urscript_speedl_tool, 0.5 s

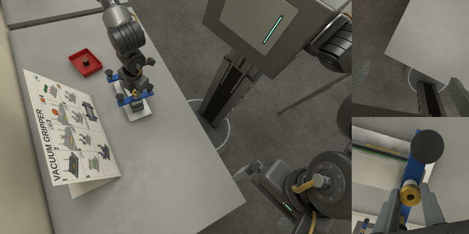R -84 691 441, 0 100 0, 83 0 -56, 27. L 226 406 23, 0 100 0, -68 0 73, 110. Base. Camera 840, 11 89 44, 99 -12 0

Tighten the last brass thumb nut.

speedl(in_tool([-0.001, -0.001, 0.000, 0.00, 0.00, -0.10]), a=5) # right
rq_move(170) # right
speedl(in_tool([0.000, 0.000, 0.000, 0.00, 0.00, 0.00]), a=5) # left
rq_move(0) # left
set_base([0.000, 0.000, 0.000])
